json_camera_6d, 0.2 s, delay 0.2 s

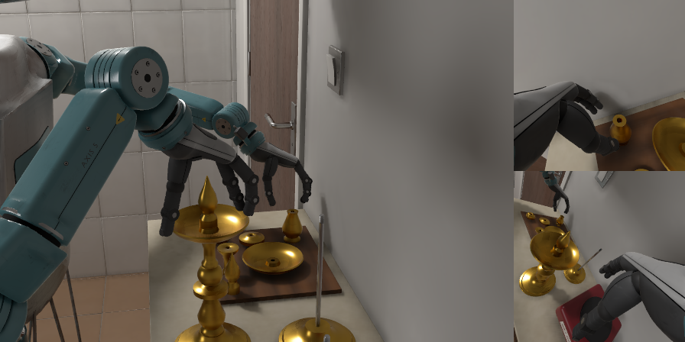R -65 57 797, 0 94 35, 79 -21 57, 96, tips 15 -12 123, 21 106 124, 4 106 125. L 71 62 1394, 14 98 -15, -96 10 -25, 61, tips 15 -9 125, 21 -85 126, 4 -85 125. Base. Camera 648, 0 -94 -35
{"right": {"position": [-0.065, 0.057, 0.797], "rotation": [-0.610, -0.277, 0.743, 0.793, -0.215, 0.571], "gripper": 0.096, "thumb": [0.015, -0.012, 0.123], "index": [0.021, 0.106, 0.124], "middle": [0.004, 0.106, 0.125]}, "left": {"position": [0.071, 0.062, 1.394], "rotation": [0.228, -0.175, -0.958, -0.964, 0.098, -0.248], "gripper": 0.061, "thumb": [0.015, -0.009, 0.125], "index": [0.021, -0.085, 0.126], "middle": [0.004, -0.085, 0.125]}, "base": [0.000, 0.000, 0.000]}

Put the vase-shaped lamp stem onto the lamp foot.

{"right": {"position": [-0.065, 0.057, 0.797], "rotation": [-0.609, -0.278, 0.743, 0.793, -0.216, 0.569], "gripper": 0.096, "thumb": [0.015, -0.012, 0.123], "index": [0.021, 0.106, 0.124], "middle": [0.004, 0.106, 0.125]}, "left": {"position": [0.074, 0.083, 1.392], "rotation": [0.228, -0.175, -0.958, -0.964, 0.098, -0.248], "gripper": 0.061, "thumb": [0.015, -0.008, 0.125], "index": [0.021, -0.085, 0.126], "middle": [0.004, -0.085, 0.125]}, "base": [0.000, 0.000, 0.000]}
